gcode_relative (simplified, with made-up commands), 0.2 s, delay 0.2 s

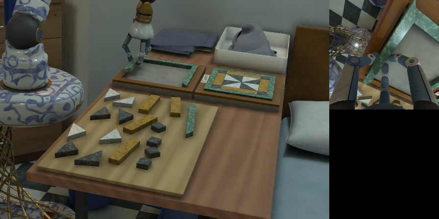R 324 361 64, -11 0 -99, 99 0 -11, 22, tips 0 -22 147, 14 11 145, -14 11 145. Base. Camera 831 -1498 723, -19 90 -40, 97 24 7

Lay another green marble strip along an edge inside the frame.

G91 G1 X-1.0 Y-0.4 Z-1.4 A0.0 B0.0 C0.0 S7.4
